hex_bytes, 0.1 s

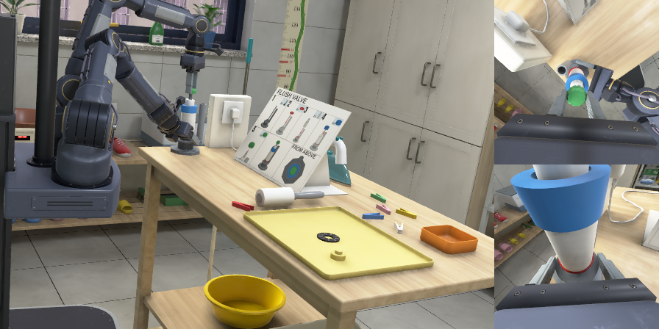R -155 522 2217, 36 55 75, 90 0 -43, 79. L -155 341 2218, 0 100 -1, -26 -1 -96, 36. Base. Camera 566, 3 26 97, 99 -12 0

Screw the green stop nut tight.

8008008008008008006167FE7FF7FB806805A9EC42800800800
